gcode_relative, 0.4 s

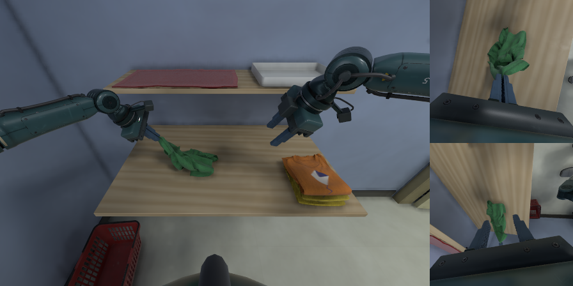R 494 -163 1093, 33 34 -88, -94 1 -35, 49. L 616 218 992, 38 -38 -84, -91 0 -41, 3. Base. Head 0 38. Camera 116 0 1355, 79 0 -62, 0 -100 0

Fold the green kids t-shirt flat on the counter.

T2 G91 G1 X-2.0 Y0.0 Z7.2 A-0.2 B-0.2 C0.0 S0.0
